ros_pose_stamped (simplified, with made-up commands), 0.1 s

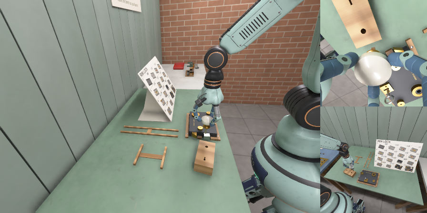R 286 -29 169, 1 1 -100, 49 -87 0, 45, tips 0 -31 146, 26 15 146, -27 15 146. Base. Camera 355 498 524, 21 -85 -49, -98 -21 -6
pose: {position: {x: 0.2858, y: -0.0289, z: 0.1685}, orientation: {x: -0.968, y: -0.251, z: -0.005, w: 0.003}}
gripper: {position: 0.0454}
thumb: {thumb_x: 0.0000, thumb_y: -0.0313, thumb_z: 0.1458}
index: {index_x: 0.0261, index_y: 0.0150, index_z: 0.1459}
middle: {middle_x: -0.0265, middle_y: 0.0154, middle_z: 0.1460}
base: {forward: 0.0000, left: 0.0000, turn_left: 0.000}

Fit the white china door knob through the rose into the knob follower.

pose: {position: {x: 0.2954, y: -0.0838, z: 0.1705}, orientation: {x: -0.994, y: -0.109, z: -0.005, w: 0.002}}
gripper: {position: 0.0304}
thumb: {thumb_x: 0.0000, thumb_y: -0.0162, thumb_z: 0.1408}
index: {index_x: 0.0065, index_y: 0.0040, index_z: 0.1372}
middle: {middle_x: -0.0070, middle_y: 0.0043, middle_z: 0.1380}
